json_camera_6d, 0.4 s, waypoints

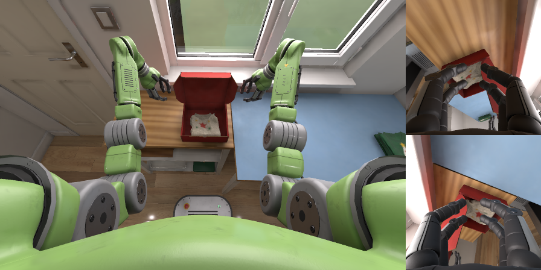R 220 -200 736, -33 34 88, 30 92 -25, 24, tips 18 -20 147, 18 20 146, -18 20 147, -18 -20 146. L -194 -204 737, 33 37 87, 36 -90 25, 24, tips 19 20 147, 18 -20 147, -18 -20 147, -18 20 147. Base. Head 0 62. Camera 779, 0 -47 -88
{"right": {"position": [0.220, -0.200, 0.736], "rotation": [0.896, -0.182, 0.404, 0.299, 0.921, -0.248], "gripper": 0.024, "thumb": [0.018, -0.020, 0.147], "index": [0.018, 0.020, 0.146], "middle": [-0.018, 0.020, 0.147], "ring": [-0.018, -0.020, 0.146]}, "left": {"position": [-0.194, -0.204, 0.737], "rotation": [-0.873, -0.235, 0.428, 0.363, -0.899, 0.246], "gripper": 0.024, "thumb": [0.019, 0.020, 0.147], "index": [0.018, -0.020, 0.147], "middle": [-0.018, -0.020, 0.147], "ring": [-0.018, 0.020, 0.147]}, "base": [0.000, 0.000, 0.000], "head": [0.000, 1.082]}

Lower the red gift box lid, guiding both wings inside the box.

{"right": {"position": [0.214, -0.258, 0.742], "rotation": [0.860, -0.273, 0.431, 0.405, 0.879, -0.252], "gripper": 0.025, "thumb": [0.018, -0.020, 0.147], "index": [0.018, 0.021, 0.146], "middle": [-0.018, 0.021, 0.147], "ring": [-0.018, -0.021, 0.146]}, "left": {"position": [-0.184, -0.266, 0.744], "rotation": [-0.843, -0.301, 0.446, 0.438, -0.866, 0.243], "gripper": 0.024, "thumb": [0.019, 0.021, 0.147], "index": [0.018, -0.020, 0.147], "middle": [-0.018, -0.020, 0.147], "ring": [-0.018, 0.020, 0.147]}, "base": [0.000, 0.000, 0.000], "head": [0.000, 1.082]}
